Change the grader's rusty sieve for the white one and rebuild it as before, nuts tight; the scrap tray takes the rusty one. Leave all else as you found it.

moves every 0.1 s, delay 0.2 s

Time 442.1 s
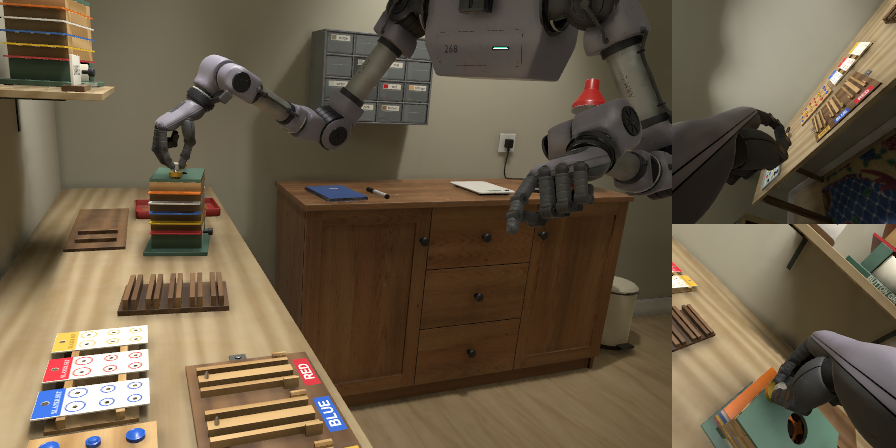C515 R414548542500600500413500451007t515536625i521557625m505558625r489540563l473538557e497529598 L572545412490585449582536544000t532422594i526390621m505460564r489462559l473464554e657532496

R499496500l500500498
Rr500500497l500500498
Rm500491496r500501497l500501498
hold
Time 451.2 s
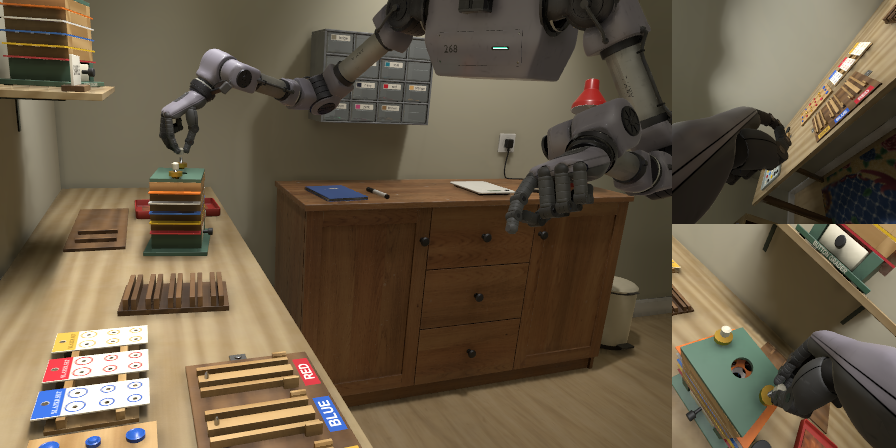C515 R408544572500600500413500450007t515534624i521555626m505556625r488543556l472540551e490510638 L572545412490585449582536544000t532422594i526390621m505460564r489462559l473464554e657532496

R499503500
R499503500
R500504500
R501504500499501500500
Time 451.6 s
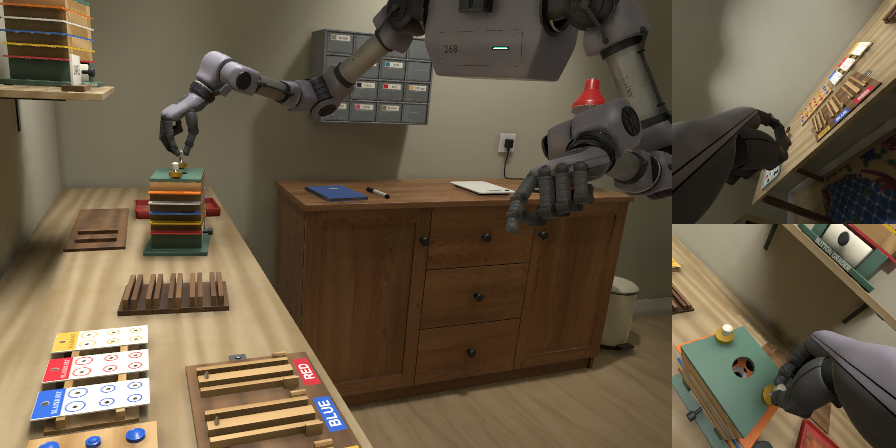C515 R407545572500600500413500450007t515534624i521555626m505555625r488543556l472540551e490511637 L572545412490585449582536544000t532422594i526390621m505460564r489462559l473464554e657532496

R501503500
R501503500500500500500
hold
hold
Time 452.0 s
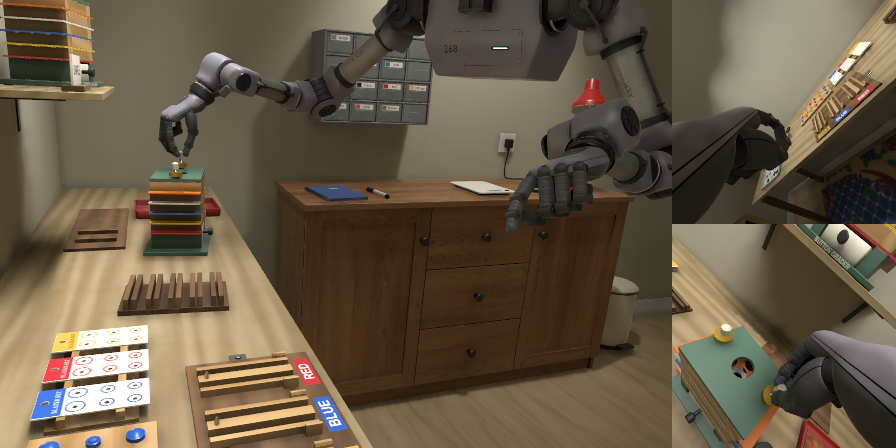C515 R407546572500600500413500451006t515534624i521554625m505555625r488543556l472540551e491511637 L572545412490585449582536544000t532422594i526390621m505460564r489462559l473464554e657532496

R502502500
R502501500
hold
R501501501
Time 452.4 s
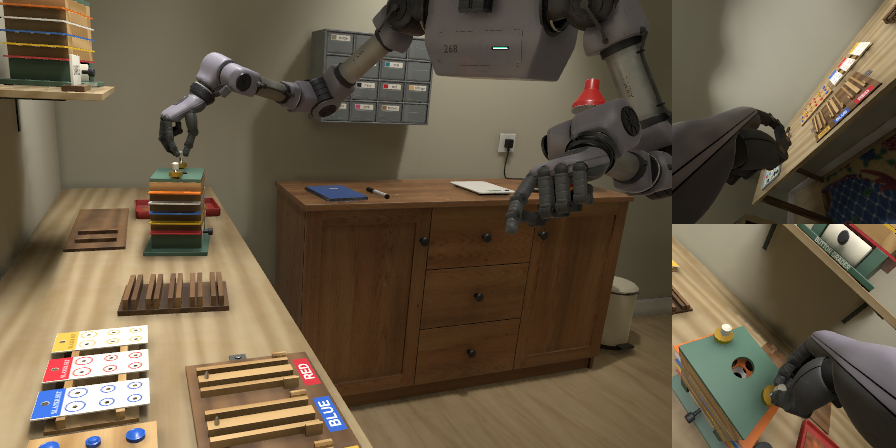C515 R408546572500600500413500451007t515534624i521554625m505555625r488543556l472540551e491511637 L572545412490585449582536544000t532422594i526390621m505460564r489462559l473464554e657532496

R499500501
R498499501
R498500500
R498500499
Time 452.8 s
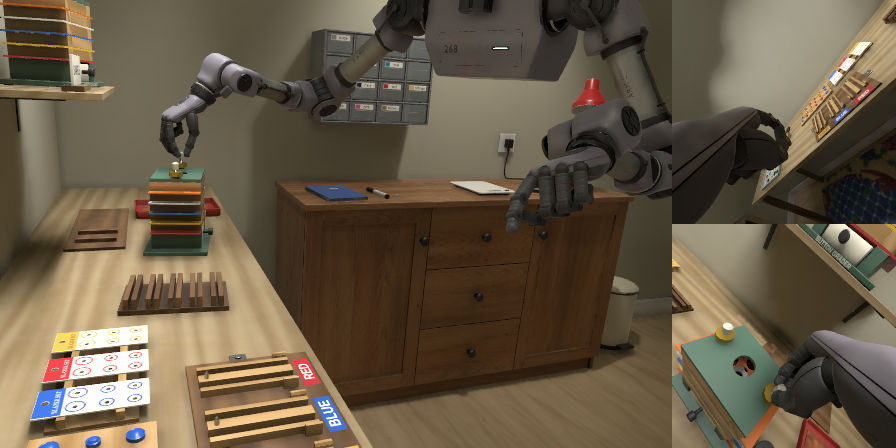C515 R408546572500600500413500450007t515533624i521554625m505555625r488543556l472540551e491511637 L572545412490585449582536544000t532422594i526390621m505460564r489462559l473464554e657532496

hold
R499499499
R500499499
R501499499
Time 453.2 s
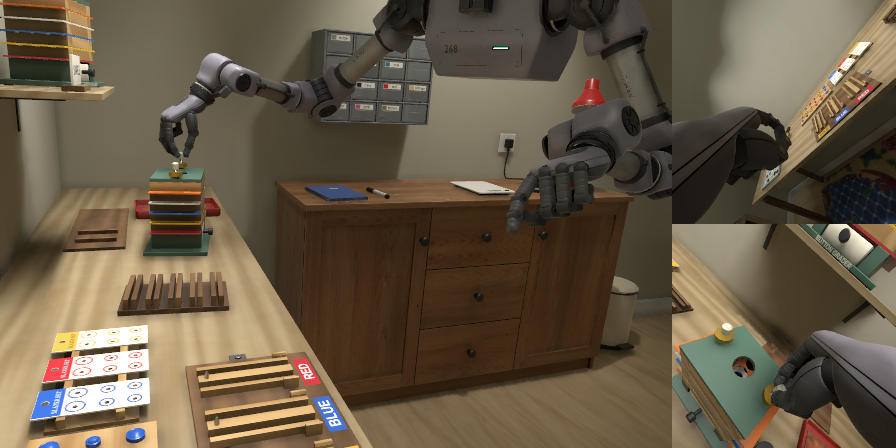C515 R408546572500600500413500451007t515533624i521554625m505555625r488543556l472540551e491511637 L572545412490585449582536544000t532422594i526390621m505460564r489462559l473464554e657532496

hold
R501500500
R500501501
R499502501
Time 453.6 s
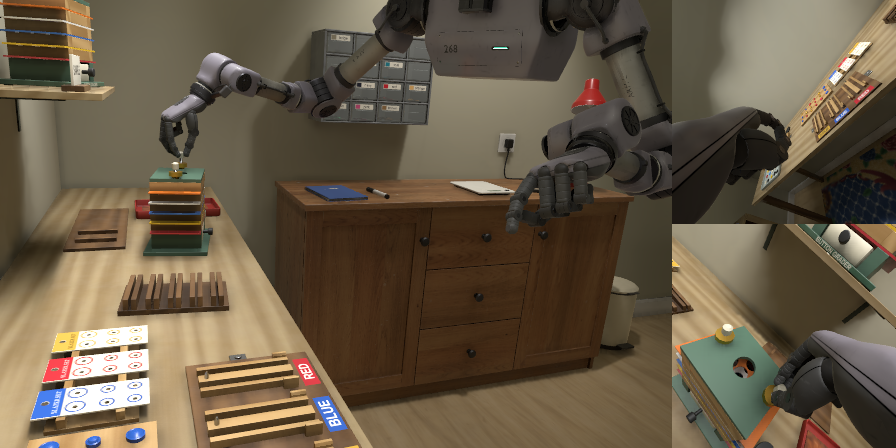C515 R408546572500600500413500451007t515533624i521554625m505555625r488543556l472540551e491511637 L572545412490585449582536544000t532422594i526390621m505460564r489462559l473464554e657532496

hold
hold
hold
R500502500t501517494
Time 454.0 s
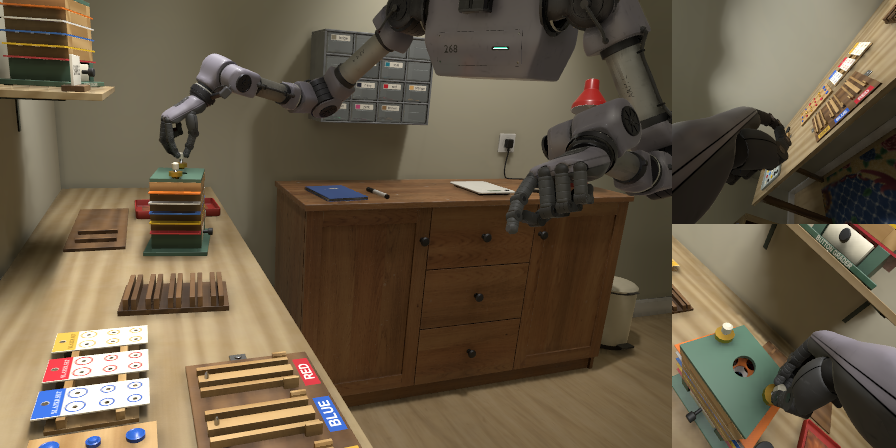C515 R408546572500600500413500451007t515533624i521554625m505555625r488543556l472540551e491511637 L572545412490585449582536544000t532422594i526390621m505460564r489462559l473464554e657532496

R500504500t501513496i500494498m500494497
Rt500504499i500498499m500498499
Rt500499500i500501500m500501500
hold
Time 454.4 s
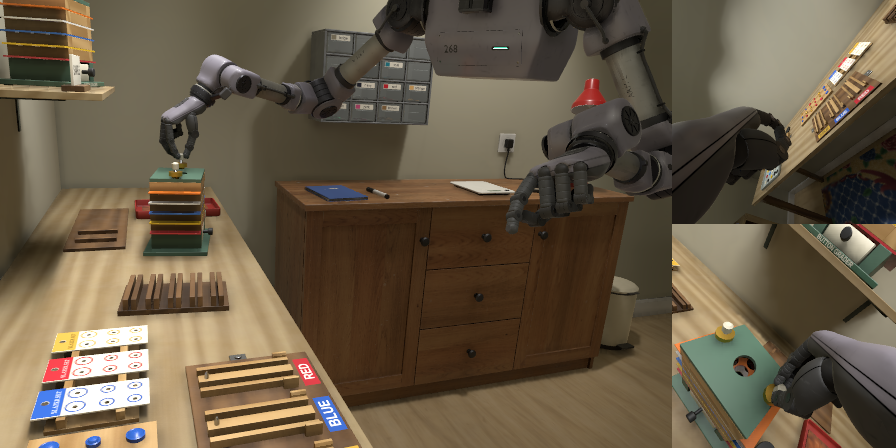C515 R408547572500600500413500451007t515533624i521554625m505555625r488543556l472540551e491512637 L572545412490585449582536544000t532422594i526390621m505460564r489462559l473464554e657532496

Rt500499500i500501500m500501500
Ri500501500m500501500
Rt500497500i500503500m500503500
Rt500496500i500504500m500504500
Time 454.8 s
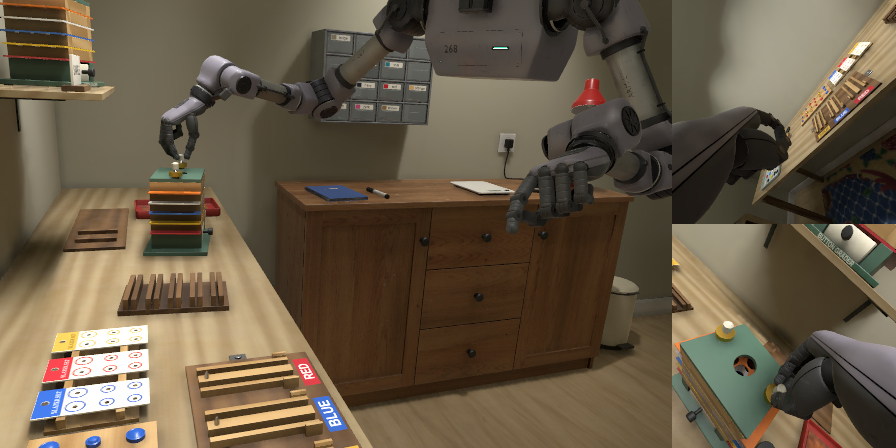C515 R408547572500600500413500451011t515531625i521556626m505557625r488543556l472540551e491512637 L572545412490585449582536544000t532422594i526390621m505460564r489462559l473464554e657532496

Rt500497500i500503500
Rt500501500i500504500m500503500r500498504l500498503
R500499500t500503500r500499505l500499504
R501493501t500503500r500500506l500499504
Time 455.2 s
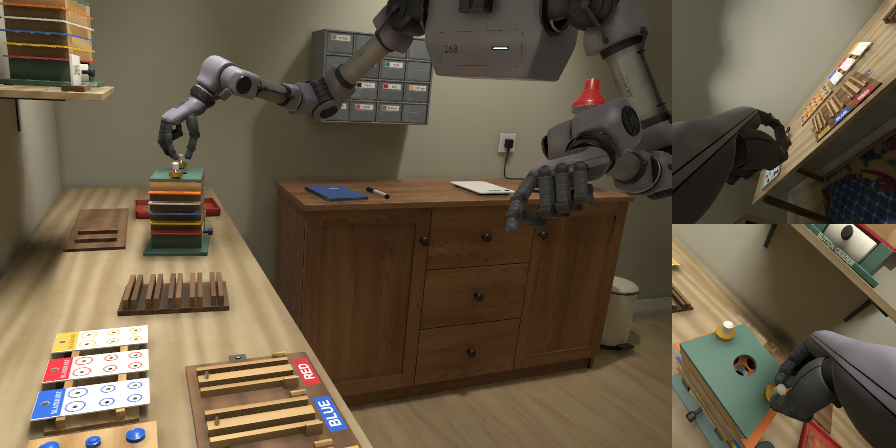C515 R408547572500600500413500451018t515528625i522560625m505561625r488542556l472540552e491512637 L572545412490585449582536544000t532422594i526390621m505460564r489462559l473464554e657532496

R502487502t500502500r500499506l500499505
R502490502
Rr500499503l500499503
hold
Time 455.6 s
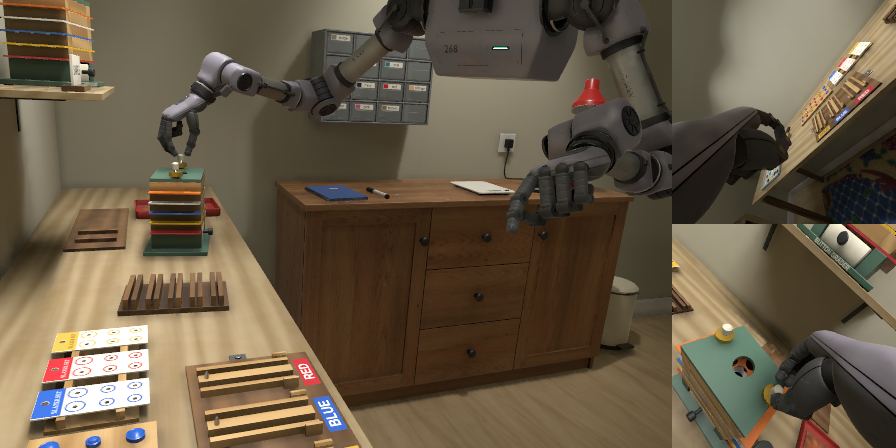C515 R408544573500600500413500451017t515531625i522562625m505562625r489541564l473538558e490509639 L572545412490585449582536544000t532422594i526390621m505460564r489462559l473464554e657532496

Rt500503500i500498500m500498500r500500501
Rt500506500i499494500m500495500l500500501
Rt500506500m500495500
Rt500506500i499494500m500495500
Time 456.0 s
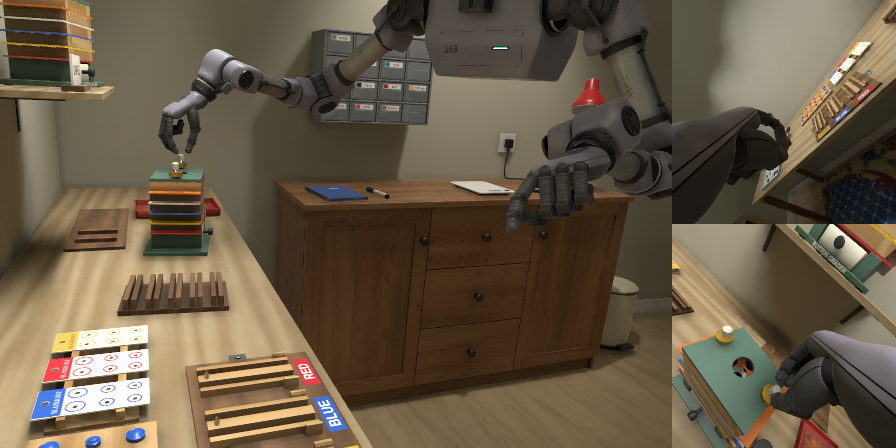C515 R408544573500600500413500451014t515532625i522561626m505561625r489540566l473538559e490509639 L572545412490585449582536544000t532422594i526390621m505460564r489462559l473464554e657532496

Rt500506500i499494500m500495500
Rt500506500i499494500m500495500
R500501500t500504500i500497500m500497500
R500504500t501507498i500496498m500497499l500500499
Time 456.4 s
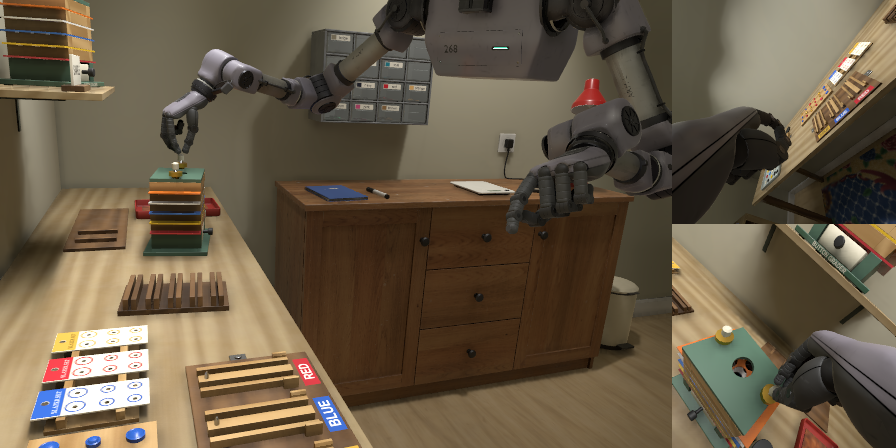C515 R408544573500600500413500451000t515540625i521554626m505555626r489540566l473538560e490509639 L572545412490585449582536544000t532422594i526390621m505460564r489462559l473464554e657532496

R500508500t501510496i499494497m500496498r500500498l500500498
R500510500t501510497r500500497l500500497
R501512500t502512496i500496498m500497499
R502516501t502514496i500496498m500497499r500500497l500500498
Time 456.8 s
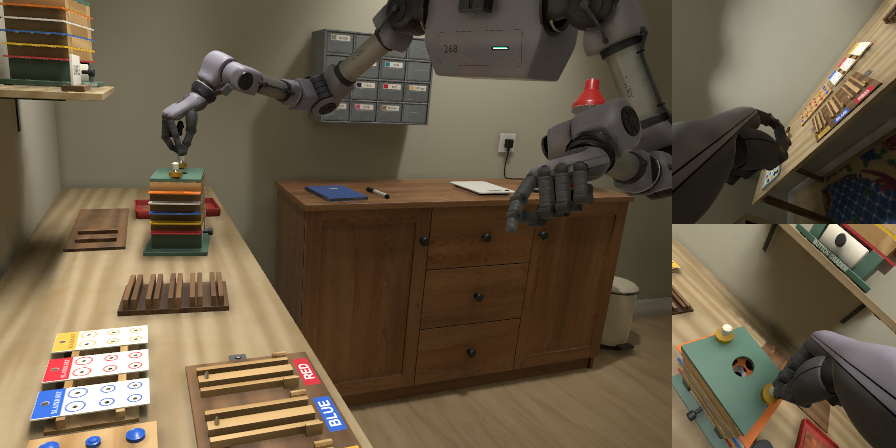C515 R408545573499600500413499450000t514541625i521549625m505550624r489540565l473538558e491510638 L571545412490585449582536544000t532422594i526390621m505460564r489462559l473464554e657532496

R503516501t502512496i500497499r500500497l500500498
R503507501i500498499m500499500l500500498
R503498501t502511496i500499499r500501499l500501498
R503496500t502506498i500502500m500502500r500500501l500500501
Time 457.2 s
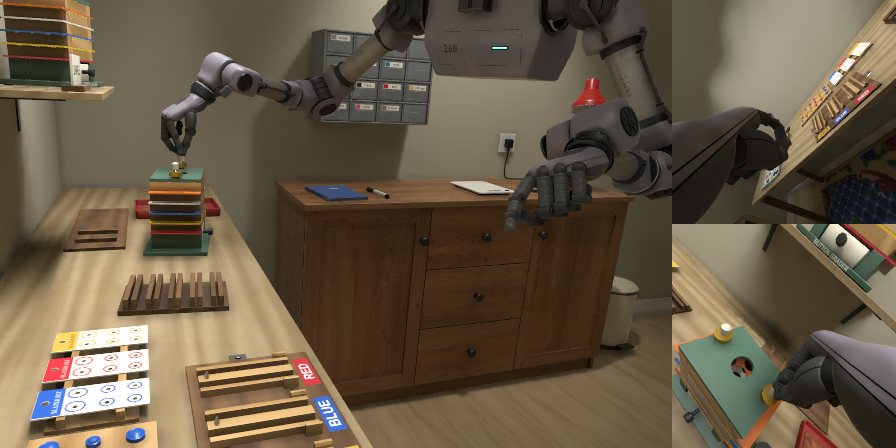C515 R408545573499600500413499450000t514540625i520548625m505549624r489540561l473538556e491510638 L571545412490585449582536544000t532422594i526390621m505460564r489462559l473464554e657532496

R501497500t501496500i501511502m500509501r500500504l500500503
Rt501490500i501513501m500513501r500499505l500499505
Rt501490500i501513500m500511501r500500504
Ri501509499
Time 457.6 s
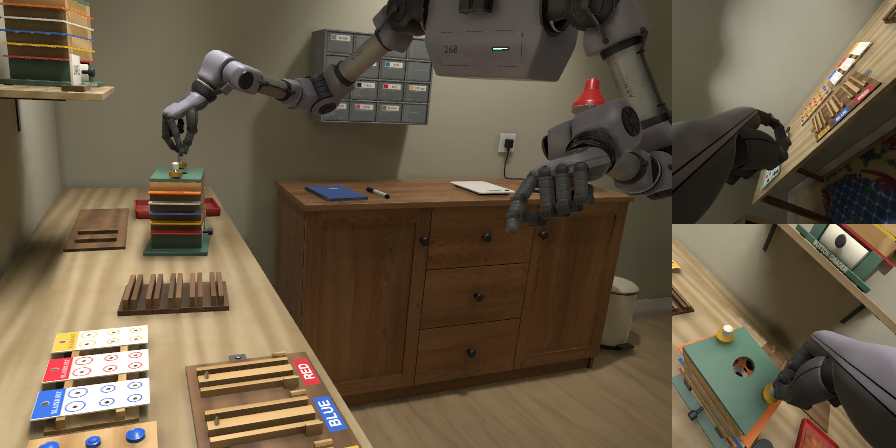C515 R408544573500600500413500451000t514539625i521552626m505555625r489540563l473538557e490509639 L572545412490585449582536544000t532422594i526390621m505460564r489462559l473464554e657532496

Ri500505499r500500501
hold
Rt500499500
hold
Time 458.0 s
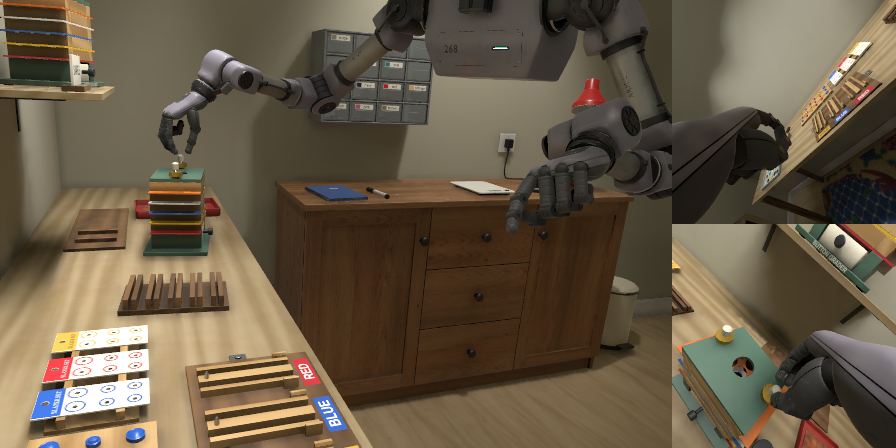C515 R408544573500600500413500451018t515531625i522564625m505564625r489540566l473537560e490509639 L572545412490585449582536544000t532422594i526390621m505460564r489462559l473464554e657532496

R500501500
R499507499
R499513499
R500510499
hold
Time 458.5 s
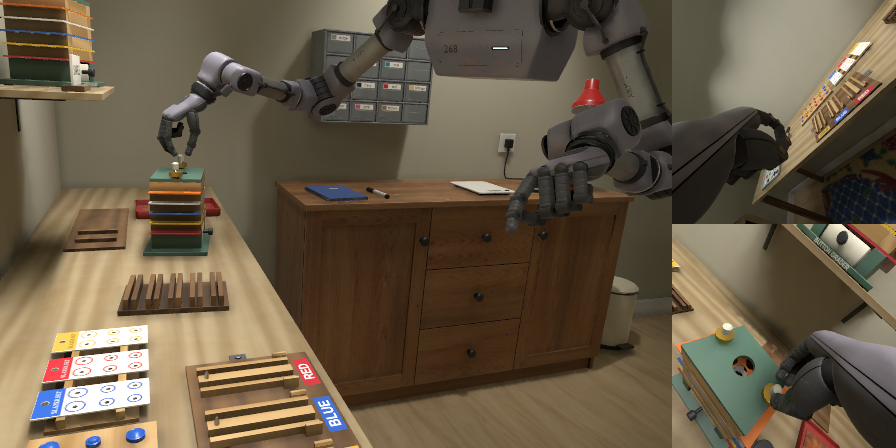C515 R408547572500600500413500451019t515530625i522564625m505564625r489540566l473537560e491511638 L572545412490585449582536544000t532422594i526390621m505460564r489462559l473464554e657532496

hold
Rt500502500i500498500m500498500
Rt500506500i500495500m500495500
Rm500495500
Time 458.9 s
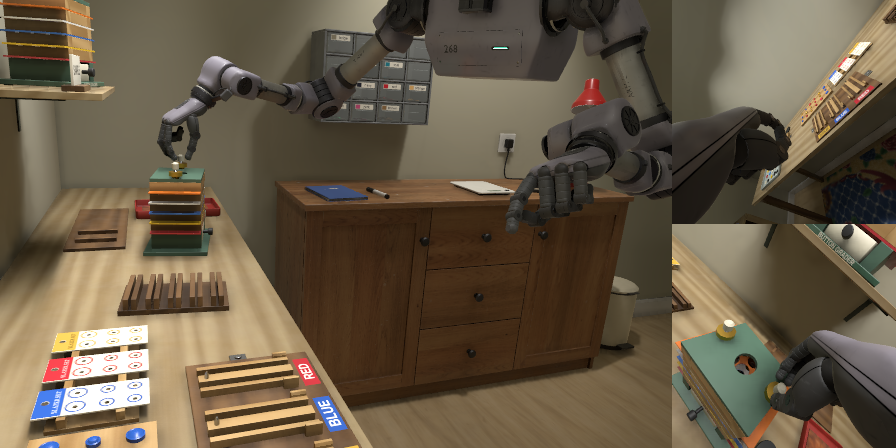C515 R408548572500600500413500451017t515531625i522563625m505563625r489540566l473537560e491512637 L572545412490585449582536544000t532422594i526390621m505460564r489462559l473464554e657532496

Rt500505500i499495500m500495500
Rt500500499i499495500m500495500
Ri499494500m500499500
Rt500505499i500498499m500498499
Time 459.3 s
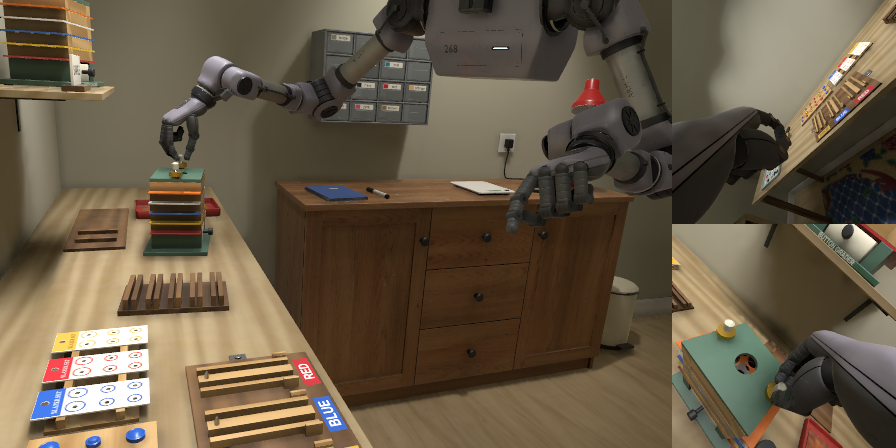C515 R408548572500600500413500450010t515533625i521558626m505557626r489540566l473537560e491512637 L572545412490585449582536544000t532422594i526390621m505460564r489462559l473464554e657532496

Rt501513497i500497498m500496498r500500498l500500499
Rt502519495i500494497m500493497r500500497l500500497
Rt501515495i500494498m500494497
Rt501513496r500500497
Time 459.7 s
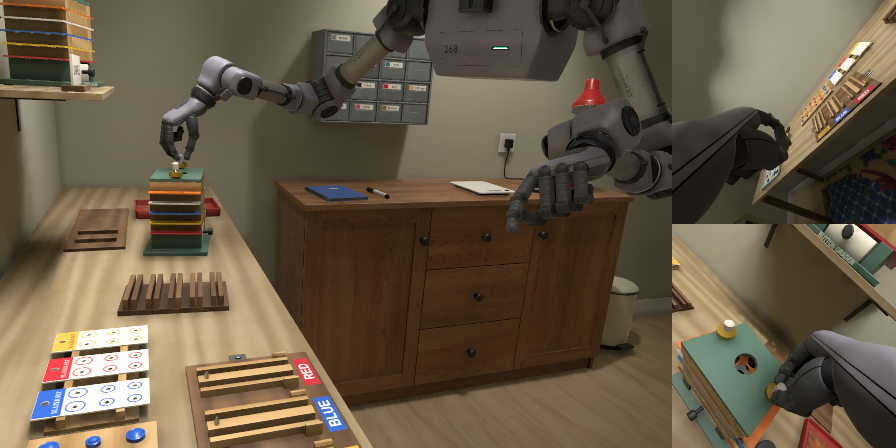C515 R408548573500600500413500451007t515535625i521557625m505557626r489540564l473537558e491512637 L572545412490585449582536544000t532422594i526390621m505460564r489462559l473464554e657532496

R499498500t501515495i499493498m500493497r500500497l500500498
R499496500t502516495l500500498
Rt502517494i499492497m500492496r500500497l500500498
Rt502518494l500500498
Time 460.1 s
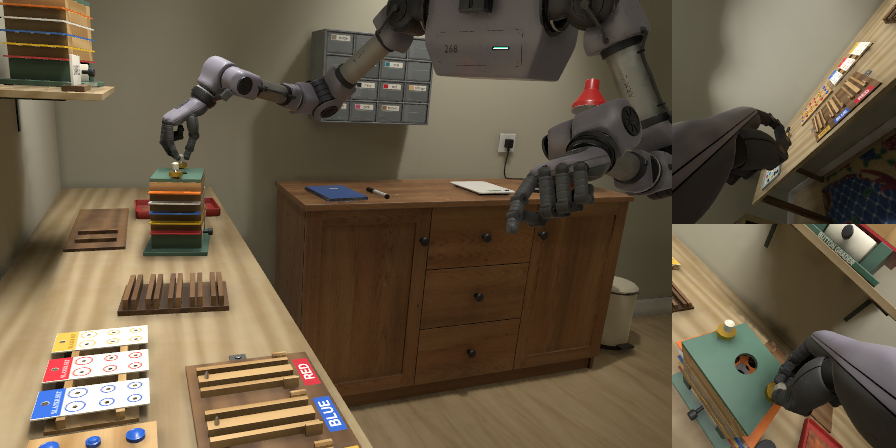C515 R408547573500600500413500451007t515535625i521557626m505557626r489540561l473537555e491511637 L572545412490585449582536544000t532422594i526390621m505460564r489462559l473464554e657532496

R499497499i499491496m500491495r500501497l500501498
Rl500501498
Rt501513496i499494498m500493497
R499498500t500505499i500498500m500498499r500499501l500499500
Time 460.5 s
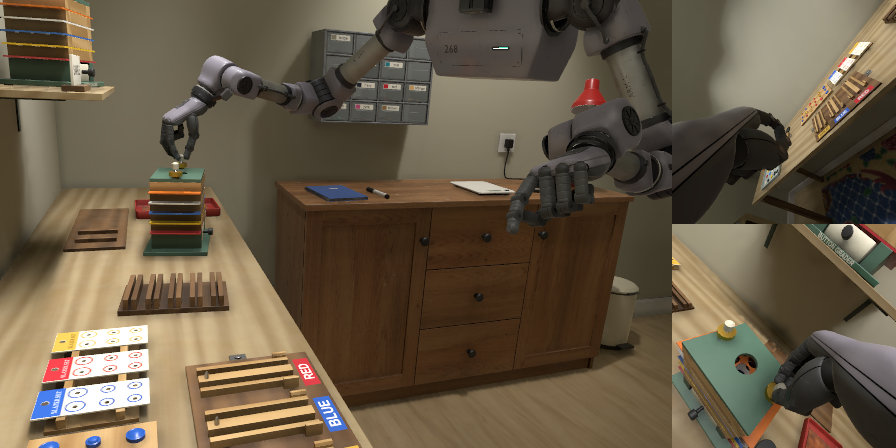C515 R408547572500600500413500451007t515535625i521557625m505557625r488541557l473538553e491511637 L572545412490585449582536544000t532422594i526390621m505460564r489462559l473464554e657532496

R499500500t500499500i500501500m500501500l500499501
Ri500501500
Ri500501500m500501500l500500501
Rt500500499i500502500m500502500
Rt500498499i500503500m500503500
Rt500494499i501507500m500506500r500500503l500500502
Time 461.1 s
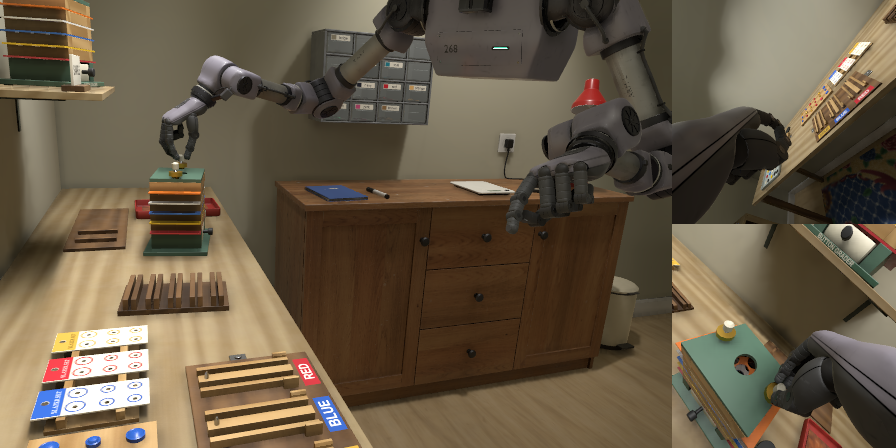C515 R408547572500600500413500450011t515533625i521559626m505559626r489540558l473538554e491511637 L572545412490585449582536544000t532422594i526390621m505460564r489462559l473464554e657532496

Rt500491500i501509500m500508500r500500505l500500504
Rt500494500r500500505l500500504
Rr500500504l500500503
Rr500500503l500500502
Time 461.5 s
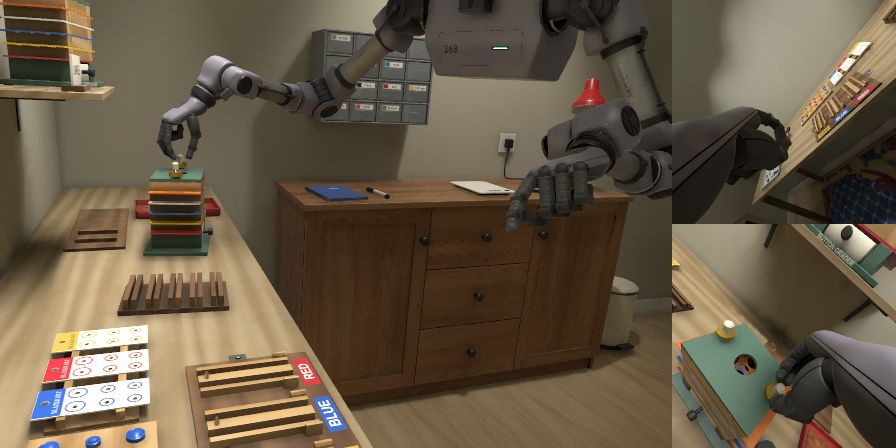C515 R408547572500600500413500451028t515525624i522568625m505567626r489540563l473537558e491511637 L572545412490585449582536544000t532422594i526390621m505460564r489462559l473464554e657532496

R500499501m500501500
R500492509t500496500i500504500m500504500
R500488518t500493500i501507500m500508500
R499503529t500490500i501510500m500510500
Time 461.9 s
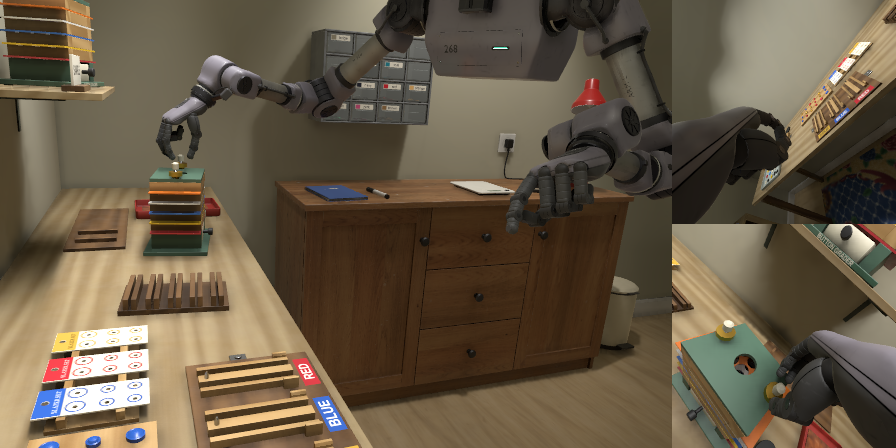C515 R408546574500600500413500451030t515524624i522569625m505569626r489540566l473537559e491509640 L572545411490585449582536544000t532422594i526390621m505460564r489462559l473464554e657532496

R500525535t500489500i501511500m500511500
R502538534t500489500i501511500m500511500
R501543530t500489500i501511500m500511500
R500548524t500490500i501510500m500510500
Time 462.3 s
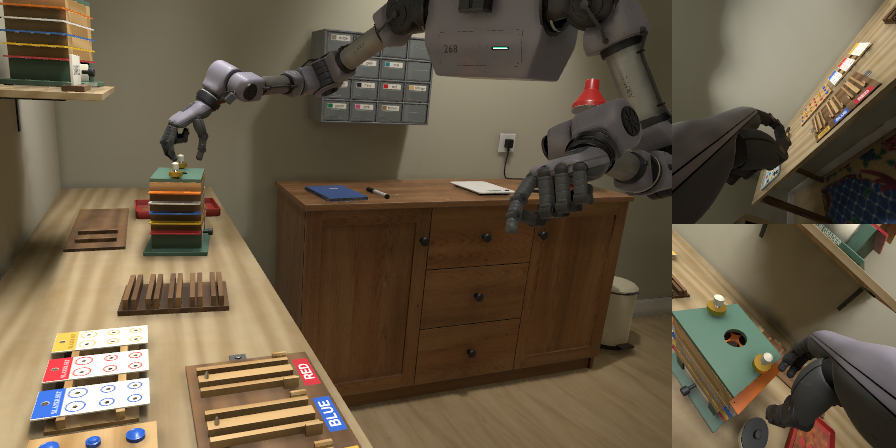C515 R409557589500600500413500450059t515510624i524584626m505584626r489540566l473537559e492496653 L572545412490586449582536544000t532422594i526390621m505460564r489462559l473464554e657532496

R501549518
R501545511
R500537507
R500520503
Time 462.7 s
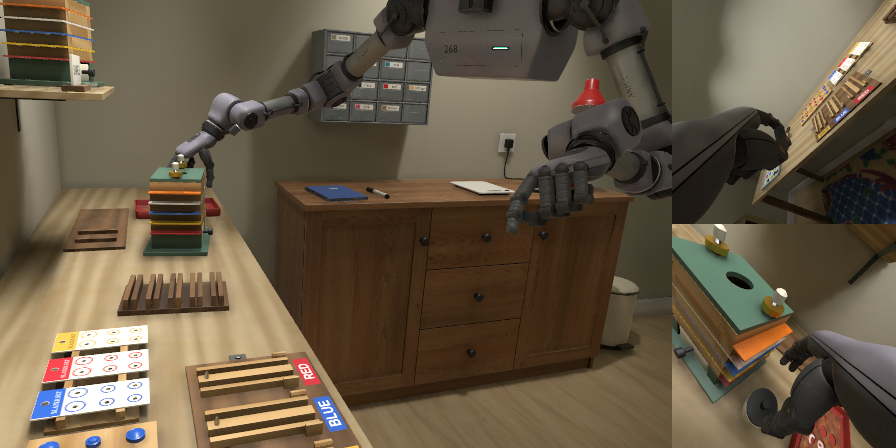C515 R409575596500600500413500450075t515502624i525592626m505592626r489540566l473537559e499508649 L572545412490585449582536544000t532422594i526390621m505460564r489462559l473464554e657532496

R500506501
hold
R500500500
R500502500
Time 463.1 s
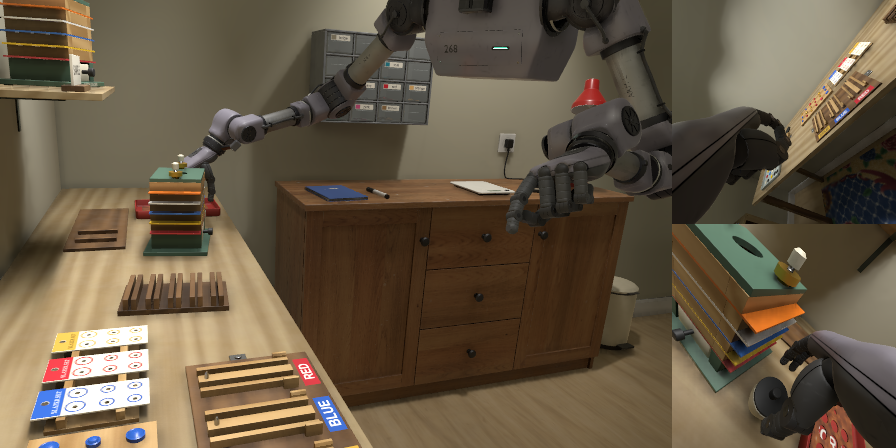C515 R409580597500600500413500450076t515502624i525592626m505592626r489540566l473537559e500512646 L572545412490585449582536544000t532422594i526390621m505460564r489462559l473464554e657532496

R500513501
R500523501
R501524500
R500517500
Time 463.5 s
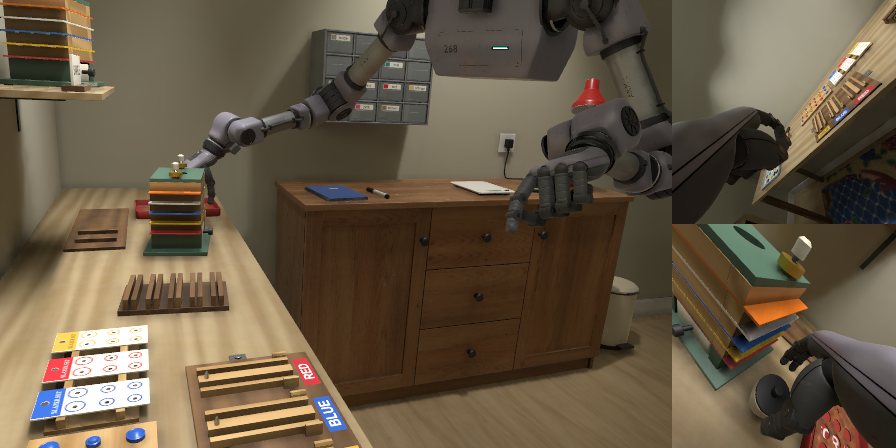C515 R409585597500600500413500451076t515502624i525592626m505592626r489540566l473537559e501515643 L572545412490585449582536544000t532422594i526390621m505460564r489462559l473464554e657532496

R499509501501500500500
R500503500
hold
Rt500502500i500499500m500499500
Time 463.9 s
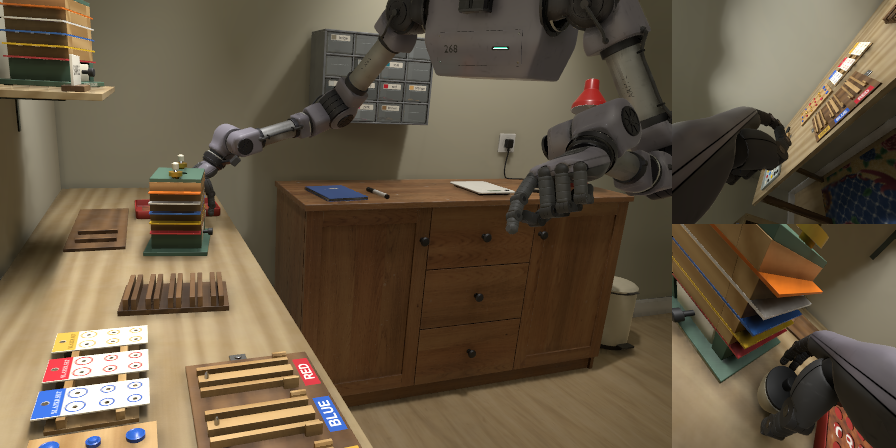C515 R409590597500600500413500450076t515502624i525592626m505592626r489540566l473537559e502518639 L572545412490585449582536544000t532422594i526390621m505460564r489462559l473464554e657532496

Rt500506500i500496500m500496500
hold
Rt500505500i500496500m500495500
Rt500505500i500496500m500495500
Rt500505500i500496500m500495500
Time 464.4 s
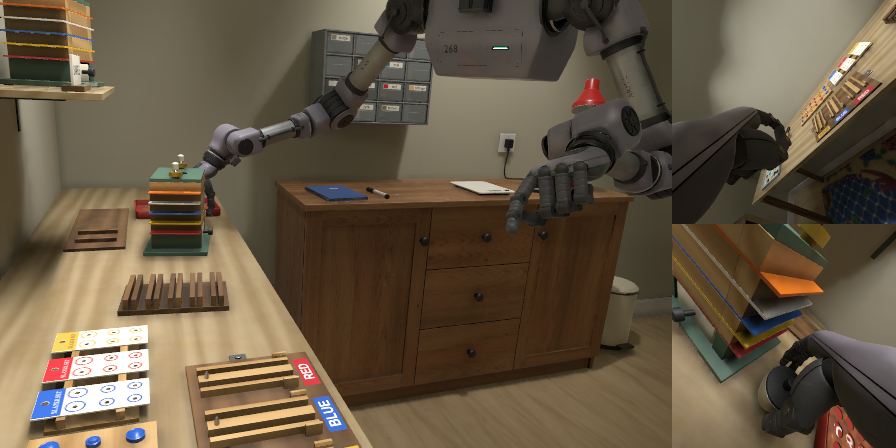C515 R409590597500600500413500451066t515507624i524588626m505588626r489540566l473537559e502518639 L572545412490585449582536544000t532422594i526390621m505460564r489462559l473464554e657532496

Rt500505500i500496500m500495500
Rt500504500i500496500m500495500
Rt500504500i500496500m500495500
Rt500499500i500495500m500499500
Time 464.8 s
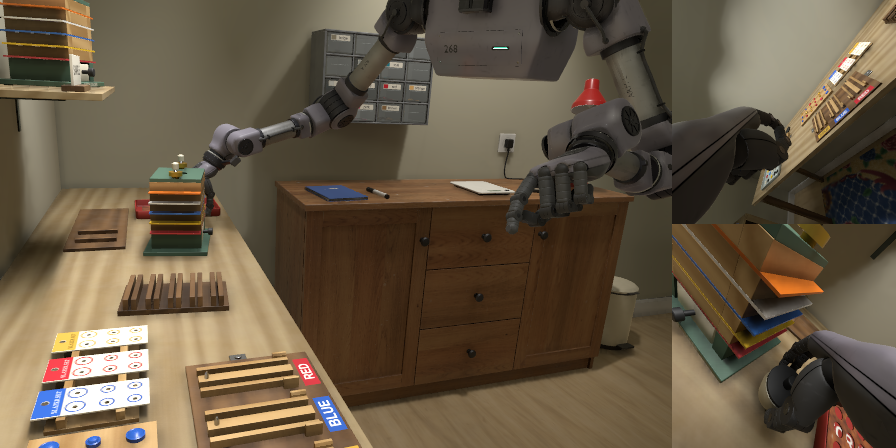C515 R409590597500600500413500451056t515512624i524584626m505582626r489540566l473537559e502518639 L572545412490585449582536544000t532422594i526390621m505460564r489462559l473464554e657532496

Ri500495500
Ri500495500
Rt501505500i500499500m500497499
Rt501513499i500497499m500494498r500500498l500500498
